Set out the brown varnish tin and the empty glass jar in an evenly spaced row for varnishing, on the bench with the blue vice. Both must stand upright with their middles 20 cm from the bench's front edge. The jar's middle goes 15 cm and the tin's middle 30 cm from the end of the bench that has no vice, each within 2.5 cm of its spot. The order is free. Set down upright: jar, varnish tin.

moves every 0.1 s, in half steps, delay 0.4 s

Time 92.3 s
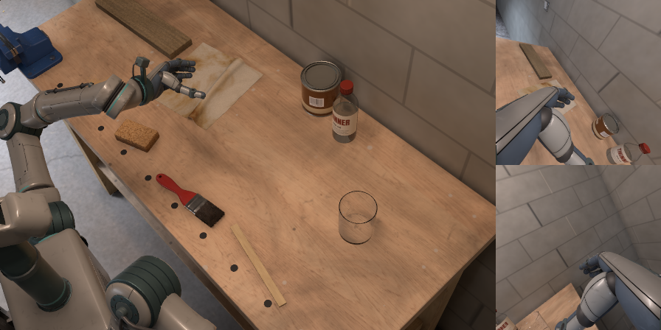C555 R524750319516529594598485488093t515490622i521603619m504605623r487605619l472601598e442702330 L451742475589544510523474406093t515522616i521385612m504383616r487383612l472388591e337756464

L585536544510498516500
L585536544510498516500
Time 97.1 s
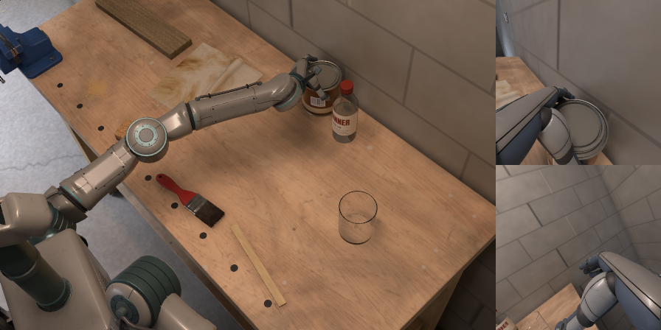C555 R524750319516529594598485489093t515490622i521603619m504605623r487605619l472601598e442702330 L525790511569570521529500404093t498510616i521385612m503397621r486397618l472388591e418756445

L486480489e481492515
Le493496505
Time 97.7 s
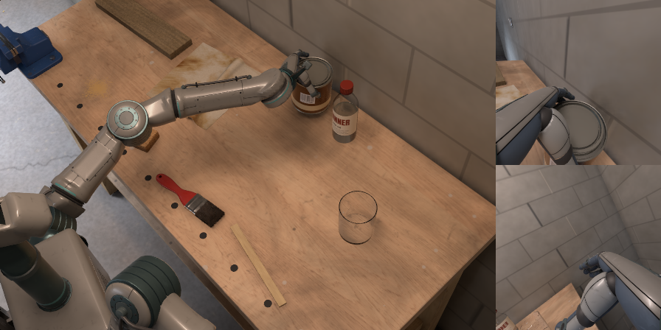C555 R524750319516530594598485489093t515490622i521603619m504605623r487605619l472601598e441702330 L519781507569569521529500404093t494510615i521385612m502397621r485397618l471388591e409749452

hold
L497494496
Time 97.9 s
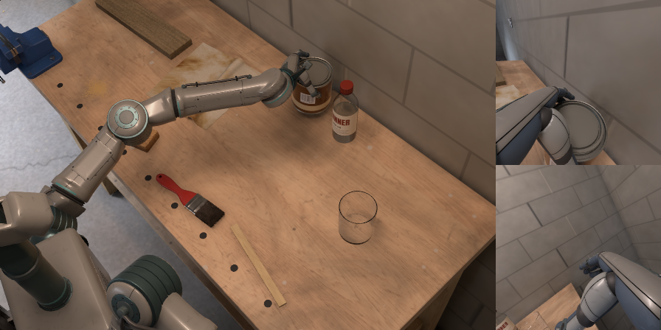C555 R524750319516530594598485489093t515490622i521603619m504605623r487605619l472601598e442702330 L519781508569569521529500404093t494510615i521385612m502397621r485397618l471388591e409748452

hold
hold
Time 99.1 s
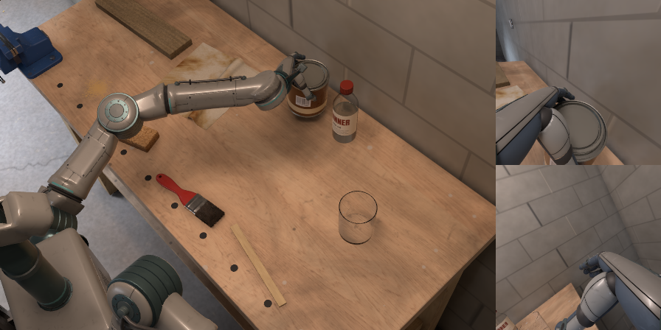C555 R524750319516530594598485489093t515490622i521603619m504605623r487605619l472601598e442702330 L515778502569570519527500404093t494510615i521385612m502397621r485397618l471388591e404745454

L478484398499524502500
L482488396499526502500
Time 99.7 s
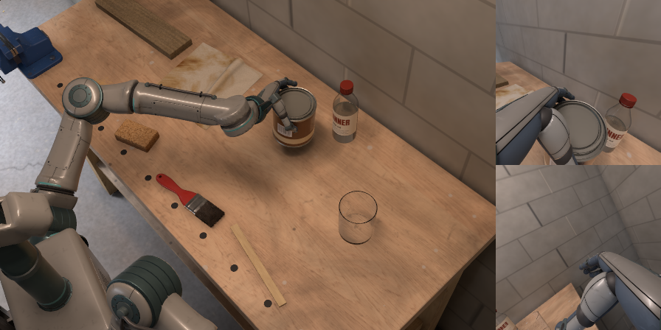C555 R524750319516530594598485489093t515490622i521603619m504605623r487605619l472601598e442702330 L505771470572570503504500400093t494510615i521385612m502397621r485397618l471388591e387736460

L496504398499526502500
L497508396500524500500
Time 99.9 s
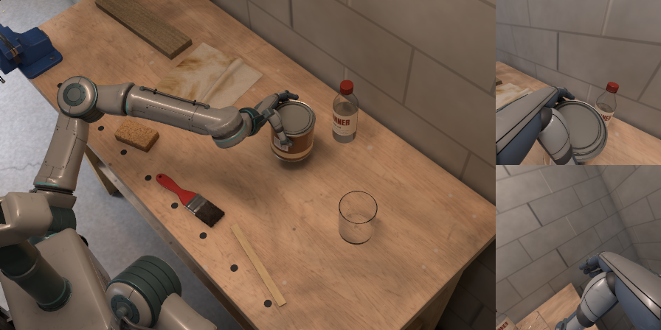C555 R524750319516529594598485489093t515490622i521603619m504605623r487605619l472601598e442702330 L504771459572570496494500400093t494510615i521385612m502397621r485397618l471388591e385735460

L498512399500522500500
L499516397499520502500
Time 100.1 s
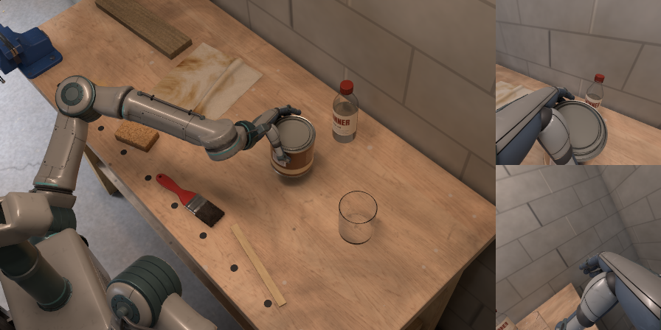C555 R524750319516530594598485489093t515490622i521603619m504605623r487605619l472601598e442702330 L503772448571569489485500401093t494510615i521385612m502397621r485397618l471388591e384734460

L498522399499518502500
L498528403500514500500
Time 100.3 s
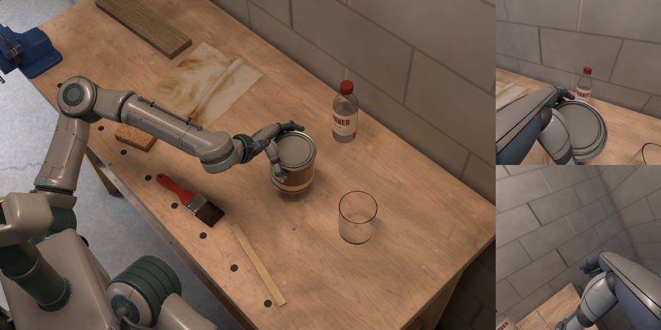C555 R524750319516530594598485488093t515490622i521603619m504605623r487605619l472601598e441703330 L503773436570570482476500403093t494510615i521385612m502397621r485397618l471388591e385735459

L498530417500508500500
L498532435500504500500
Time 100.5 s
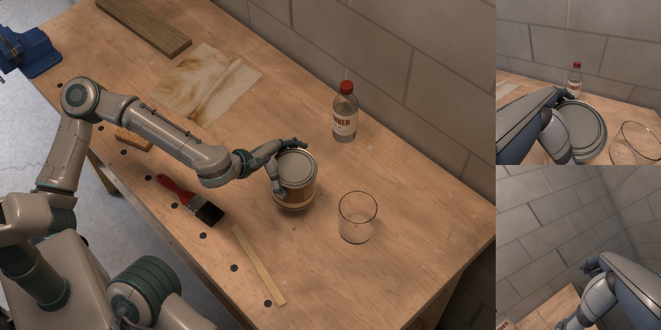C555 R524750319516530594598485488093t515490622i521603619m504605623r487605619l472601598e441703330 L502775425568570477468500405093t493510615i521385612m502397621r485397618l471388591e387734458

L498532454
L498528472
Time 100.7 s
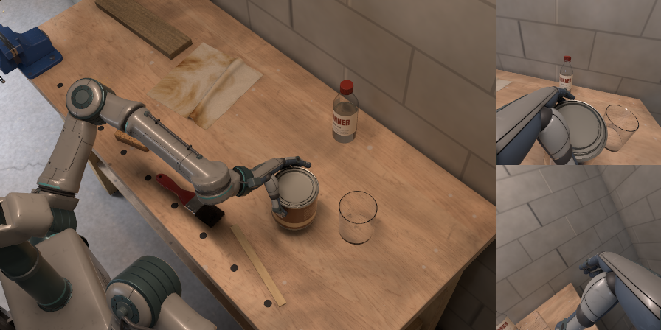C555 R524750319516530594598485488093t515490622i521603619m504605623r487605619l472601598e441703330 L502778414566570473462500407093t493510615i521385612m502397621r485397618l471388591e391733456

L498522486e517512497
L496516494
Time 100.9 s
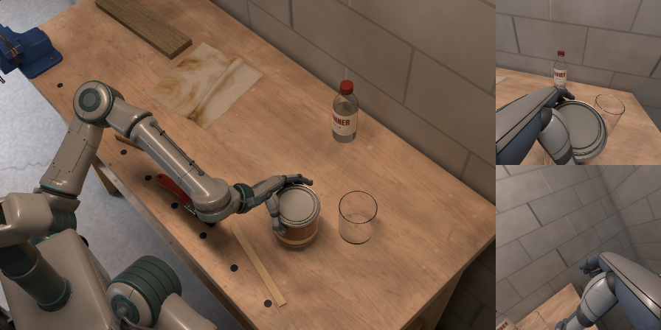C555 R524750319516530594598485488093t515490622i521603619m504605623r487605619l472601598e441703330 L502781405566570471460500408093t493510615i521385612m502397621r485397618l471388591e396732453

L497512496
L496510498
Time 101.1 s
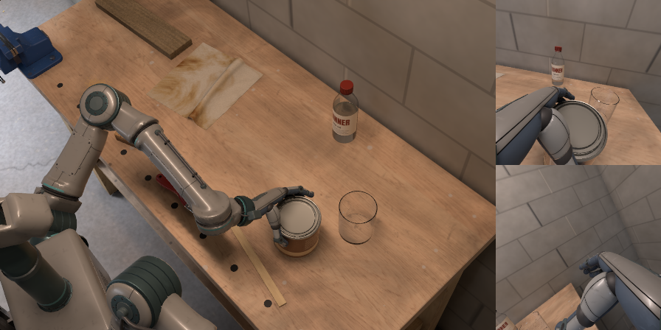C555 R524750319516530594598485488093t515490622i521603619m504605623r487605619l472601598e441703330 L502785400566570471460500409093t493510615i521385612m502397621r485397618l471388591e400733451

L498508499
L500506500
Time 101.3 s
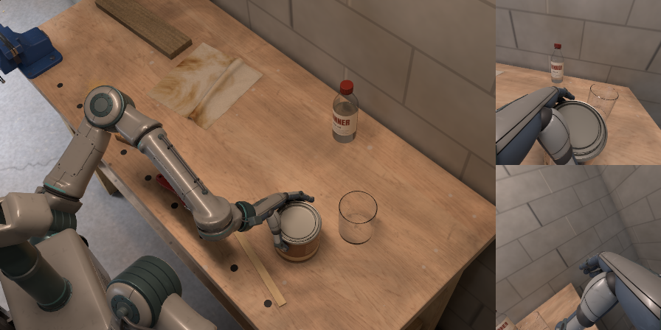C555 R524750319516530594598485488093t515490622i521603619m504605623r487605619l472601598e442702330 L502788399566570471460500408093t493510615i521385612m502397621r485397618l471388591e402734450

hold
hold
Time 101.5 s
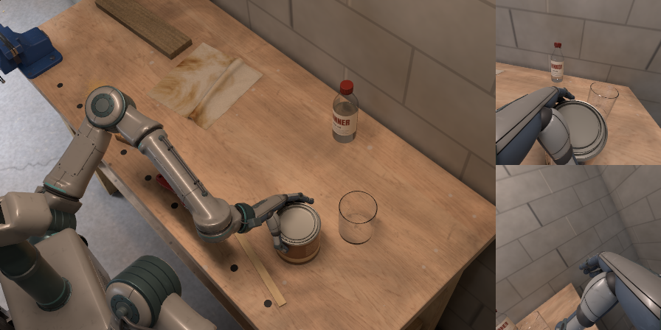C555 R524750319516530594598485489093t515490622i521603619m504605623r487605619l472601598e442702330 L502789399566569471460500408093t495510615i521385612m503397621r485397618l471388591e403734450

L504508500t498491501m500512501r501511502
Lt499500500m499500500r499500500
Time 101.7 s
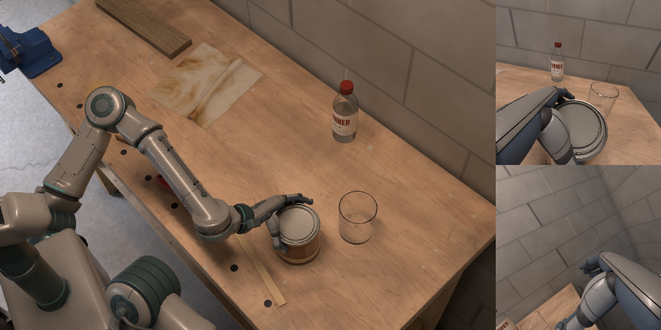C555 R524750319516529594598485488093t515490622i521603619m504605623r487605619l472601598e442702330 L501789399566569471460500408093t495510615i521385612m503397621r485397618l471388591e403735451

L503506499t499502499i500498498m500498500r500498500l500498498
L502502501t498504498i500495496m500497500r500499501l499497497
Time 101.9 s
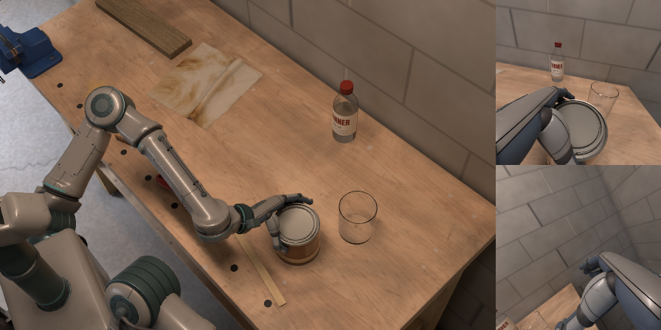C555 R524750319516529594598485488093t515490622i521603619m504605623r487605619l472601598e442702330 L501789399566569471460500408093t495510615i521385612m503397621r485397618l471388591e403735451

L497490505t504508499m501491497r501491497
L492476507t517511500i500499500m501487493r502489494l500500499
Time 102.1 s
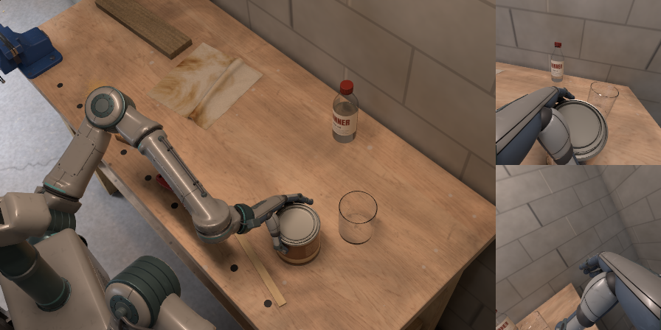C555 R524750319516529594598485488093t515490622i521603619m504605623r487605619l472601598e442702330 L501789399566569471460500409093t496510616i521385612m503396621r486396618l471388591e403735451

L492456512t518509498i500504503m501491495r502490494l501503502
L495444515t513503500m501497498
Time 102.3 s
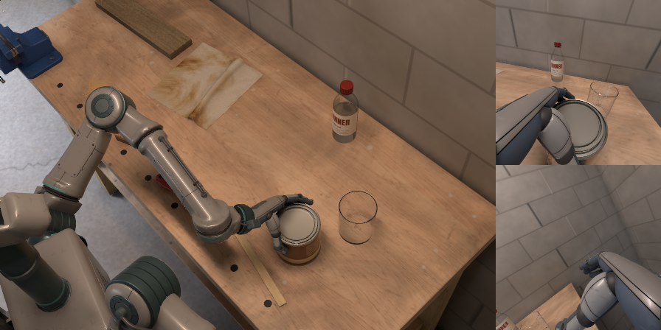C555 R524750319516529594598485488093t515490622i521603619m504605623r487605619l472601598e442702330 L501789399566569471460500409093t495512615i521385611m503394621r485394618l471387590e403735450

L502452514t506501500i500503502r500499499l501502503
L511470510500500500500l501502502
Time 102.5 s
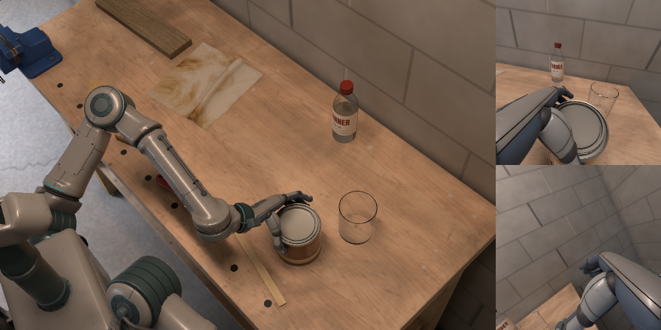C555 R524750319516529594598485488093t515490622i521603619m504605623r487605619l472601598e442702330 L501788399566570471460500408093t496517616i521381609m503389620r486390617l471385588e402734451

L511484505t502500500l500500501
hold
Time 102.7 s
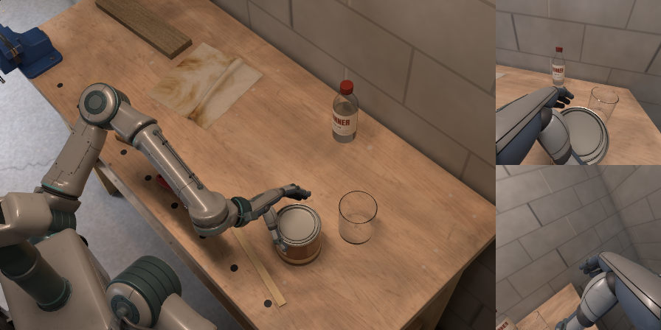C555 R524750319516529594598485489093t515490622i521603619m504605623r487605619l472601598e442702330 L500782401566570471460500408093t510520616i521384611m504382615r487384613l471387589e400732451

hold
hold
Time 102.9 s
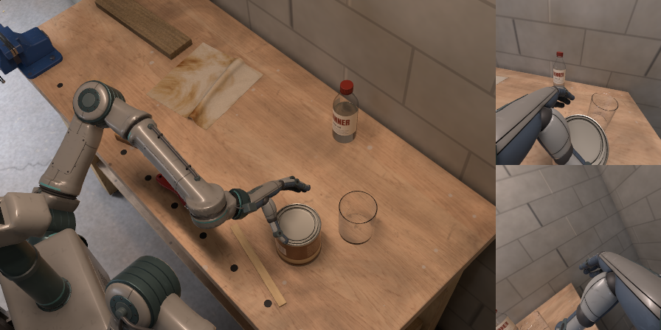C555 R524750319516529594598485489093t515490622i521603619m504605623r487605619l472601598e442702330 L501777402566570471460500408093t513521616i521385612m504383616r487383612l472389591e397731452

hold
hold
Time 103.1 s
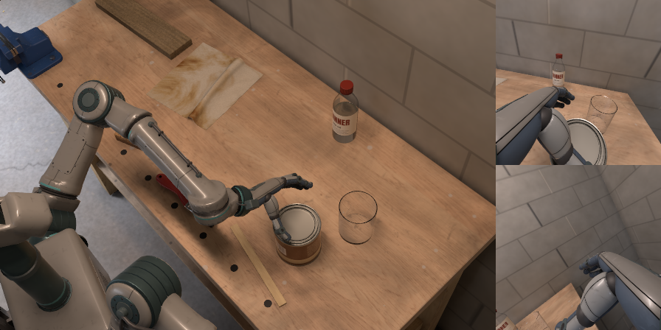C555 R524750319516529594598485488093t515490622i521603619m504605623r487605619l472601598e442702330 L502776403566570471460500408093t514521616i521385612m504383616r487383612l472389591e397730451

L502504501
hold
hold
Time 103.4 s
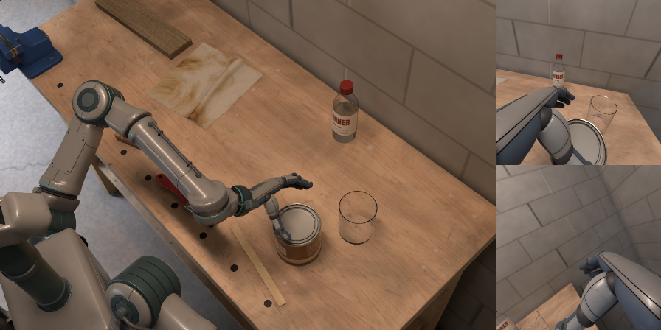C555 R524750319516529594598485488093t515490622i521603619m504605623r487605619l472601598e442702330 L501776403566570471460500408093t515521616i521385612m504383616r487383612l472389591e397730451

hold
L513500504501500503500t500496503i500504503m500505504r500504503l500504504
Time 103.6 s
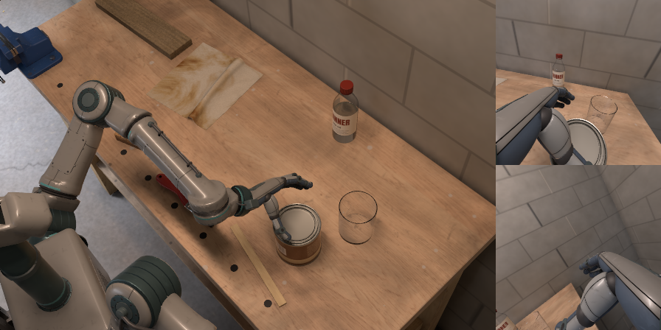C555 R524750319516529594598485488093t515490622i521603619m504605623r487605619l472601598e442702330 L502776403566570471460500408093t515521616i521385612m504383616r487383612l472389591e397730451

L529498510503502504500
L550496516505506509500t500496502i500505503m500506503l500505503
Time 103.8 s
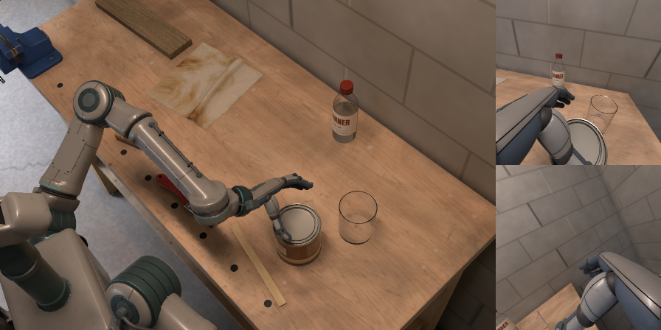C555 R524750319516529594598485488093t515490622i521603619m504605623r487605619l472601598e442702330 L502777403566570471460500408093t515521616i521385612m504383616r487383612l472389591e397731452

L569492523506508514500i500505503m500505502r500505503l500504503
L581488526509510518500
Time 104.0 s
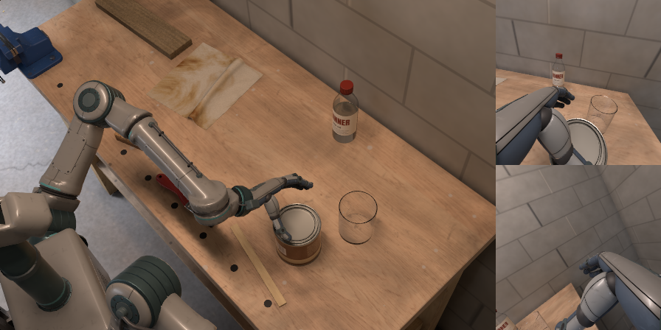C555 R524750319516529594598485488093t515490622i521603619m504605623r487605619l472601598e442702330 L502777403566570471460500408093t515521616i521385612m504383616r487383612l472389591e397731452

L589486528512512521500t500498501e552512461
L585490526511512519500t500497502
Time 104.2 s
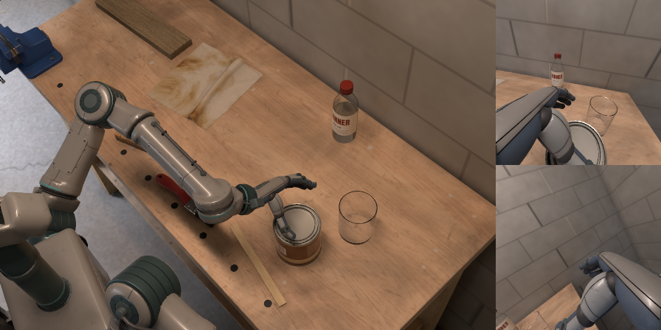C555 R524750319516529594598485488093t515490622i521603619m504605623r487605619l472601598e442702330 L505777404564571471459500409093t515519618i521388614m504387619r487386614l472392594e399731451

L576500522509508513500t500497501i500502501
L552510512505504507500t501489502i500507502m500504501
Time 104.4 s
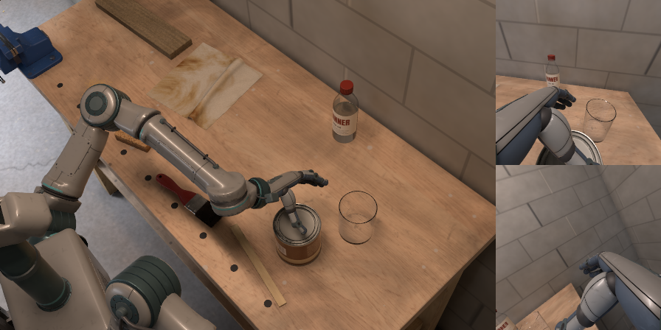C555 R524750319516530594598485488093t515490622i521603619m504605623r487605619l472601598e442702330 L512776406560575471456500410093t515517618i521391616m504390620r487388616l472394595e403731448

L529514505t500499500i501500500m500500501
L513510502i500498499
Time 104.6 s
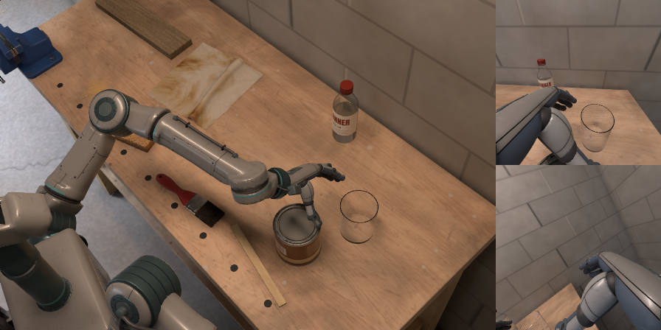C555 R524750319516530594598485488093t515490622i521603619m504605623r487605619l472601598e442702330 L521775409552580472452500412093t515516619i521393617m504392621r487391617l472396597e408732444

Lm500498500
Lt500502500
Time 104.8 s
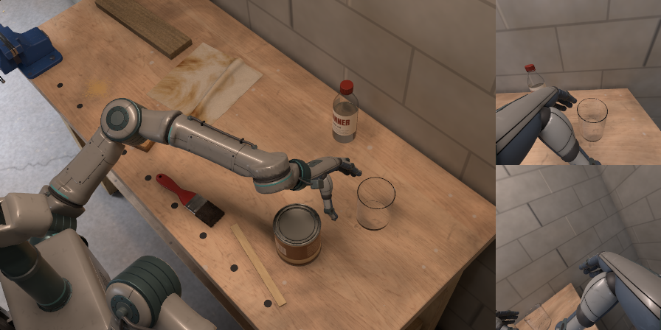C555 R524750319516530594598485488093t515490622i521603619m504605623r487605619l472601598e441702330 L530775411546584472449500414093t515514620i521393617m504392621r487391617l472396597e414734439

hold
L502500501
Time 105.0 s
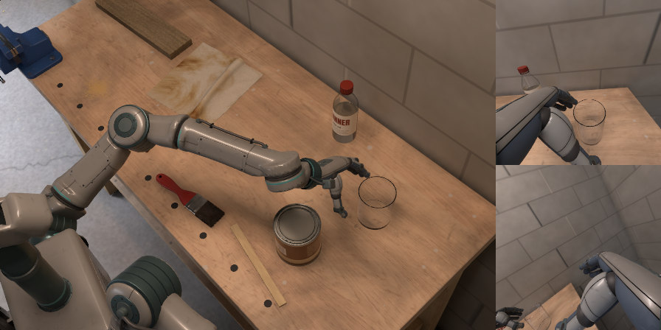C555 R524750319516530594598485488093t515490622i521603619m504605623r487605619l472601598e441702330 L533777412545585473448500414093t515508621i521397619m504394622r487391617l472396597e417736437

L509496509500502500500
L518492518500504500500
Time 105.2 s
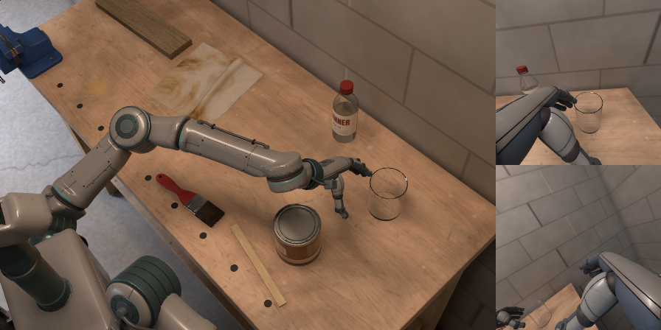C555 R524750319516530594598485488093t515490622i521603619m504605623r487605619l472601598e442702330 L534777412545585473449500414093t515512620i521394617m504392622r487391617l472396597e418736437

L536488535498506499500
L552488548497510496500
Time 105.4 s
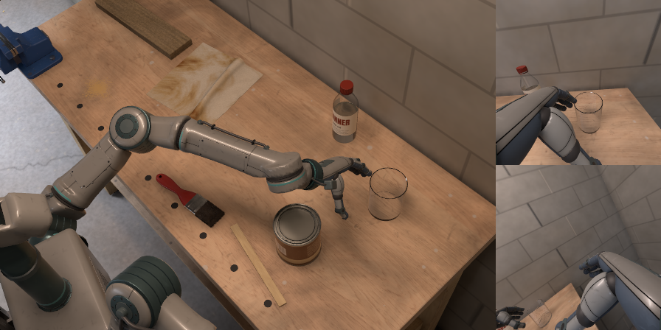C555 R524750319516529594598485488093t515490622i521603619m504605623r487605619l472601598e442702330 L534777412545585473449500414093t515513620i521393617m504392622r487391617l472396597e418736437

L560496551497512496500
L560502549499512497500
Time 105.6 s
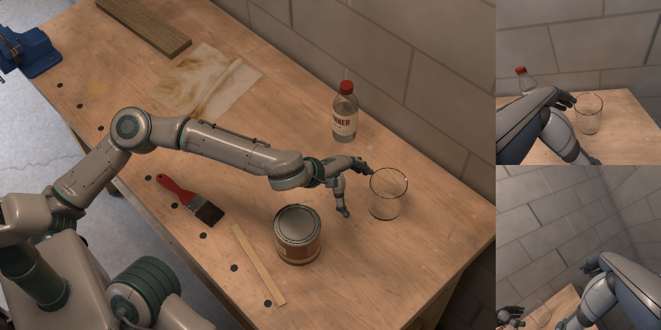C555 R524750319516529594598485488093t515490622i521603619m504605623r487605619l472601598e442702330 L535776413545585472448500415093t515513620i521393617m504392622r487391617l472396597e418737436

L547508532
L529512514501502498500
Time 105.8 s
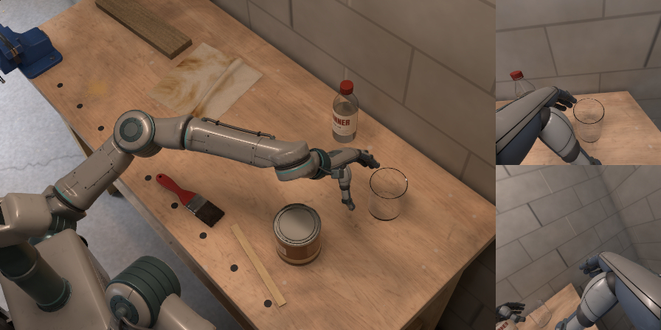C555 R524750319516529594598485488093t515490622i521603619m504605623r487605619l472601598e441702330 L540775417545584470445499416093t515513620i521393617m504392622r487391617l472396597e419739435

L513506504
hold
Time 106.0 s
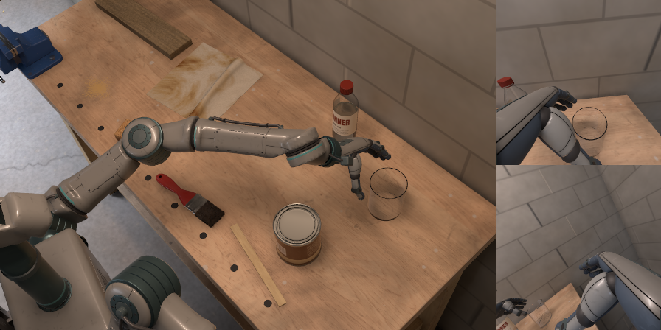C555 R524750319516530594598485488093t515490622i521603619m504605623r487605619l472601598e441702330 L546775423544584467441499419093t515513620i521393617m504392622r487391617l472396597e423743433

hold
L500502500
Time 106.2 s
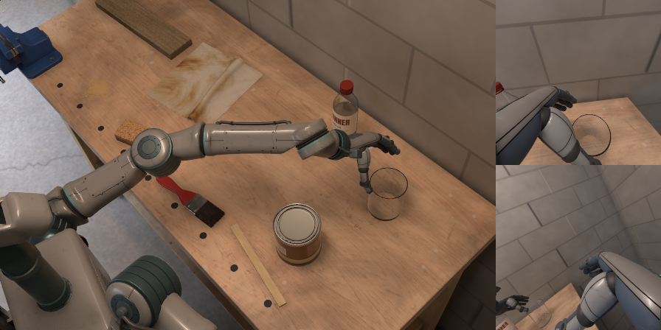C555 R524750319516530594598485488093t515490622i521603619m504605623r487605619l472601598e441702330 L551776425543584466440499420093t515513620i521393617m504392622r487391617l472396597e427747428

L501502498
L504512495
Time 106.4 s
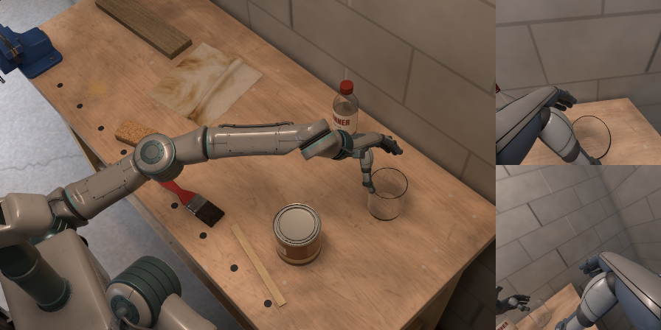C555 R524750319516529594598485488093t515490622i521603619m504605623r487605619l472601598e441702330 L552776426544583466440500420093t515513620i521393617m504392622r487391617l472396597e428748426

L508524493
L513538491
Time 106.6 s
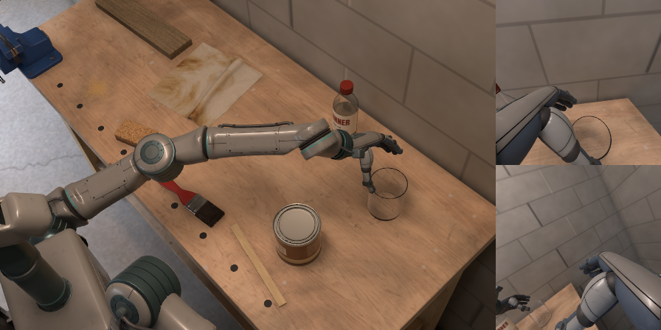C555 R524750319516530594598485488093t515490622i521603619m504605623r487605619l472601598e441702330 L552776426544583467440500420093t515513620i521393617m504392622r487391617l472396597e429748426

L517546488
L514546489
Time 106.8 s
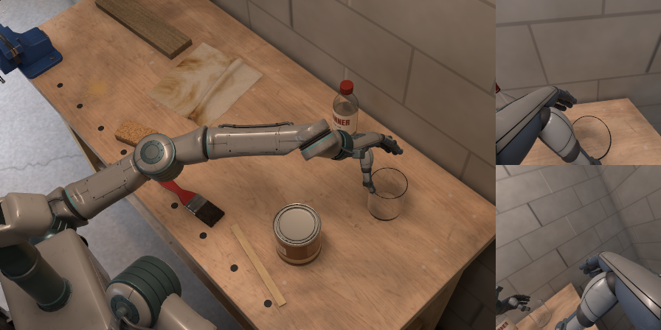C555 R524750319516529594598485488093t515490622i521603619m504605623r487605619l472601598e442702330 L552777426544583467440500420093t515513620i521393617m504392622r487391617l472396597e429748426

L512536490
L507526495
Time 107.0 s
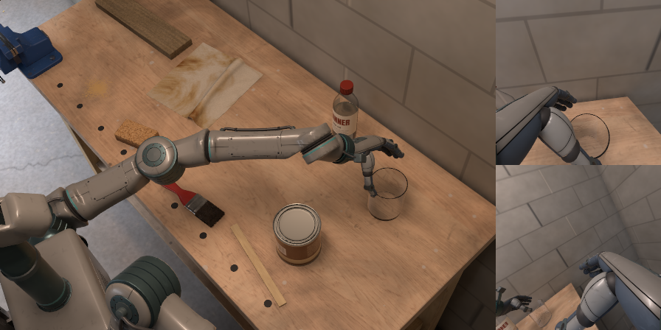C555 R524750319516529594598485488093t515490622i521603619m504605623r487605619l472601598e442702330 L553780425544583467440500420093t515513620i521393617m504392622r487391617l472396597e429750425

L504520495
L504510497
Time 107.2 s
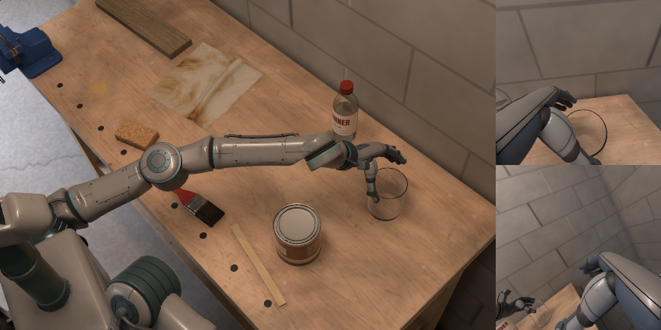C555 R524750319516530594598485488093t515490622i521603619m504605623r487605619l472601598e441702330 L555785423544583466440500420093t515513620i521393617m504392622r487391617l472396597e431753422

hold
L500500500
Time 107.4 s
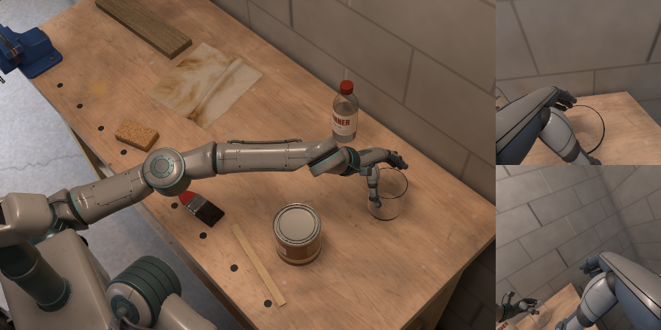C555 R524750319516530594598485488093t515490622i521603619m504605623r487605619l472601598e441702330 L556789423544583466440500420093t515513620i521393617m504392622r487391617l472396597e432755420

hold
hold
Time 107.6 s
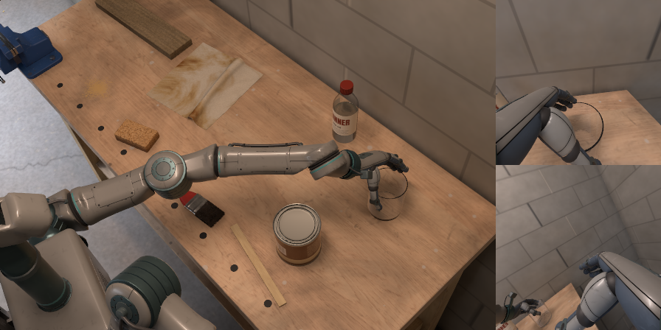C555 R524750319516530594598485488093t515490622i521603619m504605623r487605619l472601598e441702330 L556791422544583466440500420093t515513620i521393617m504392622r487391617l472396597e432756420

hold
hold
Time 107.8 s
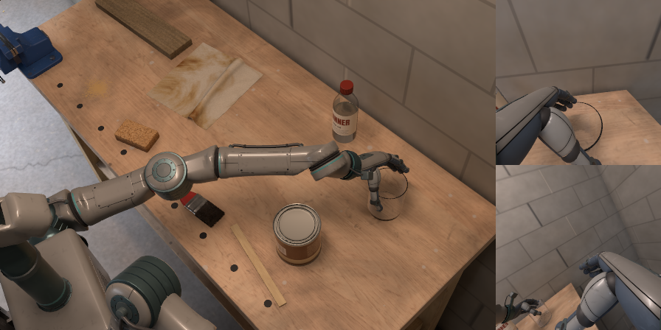C555 R524750319516529594598485488093t515490622i521603619m504605623r487605619l472601598e441702330 L557791422544583466440500420093t515513620i521393617m504392622r487391617l472396597e433757419

L500498500
hold
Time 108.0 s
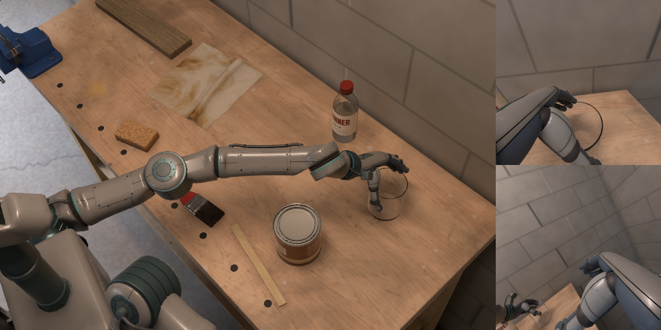C555 R524750319516529594598485488093t515490622i521603619m504605623r487605619l472601598e442702330 L557791422544583467440500420093t515513620i521393617m504392622r487391617l472396597e433757419

Lt501500500
hold
hold
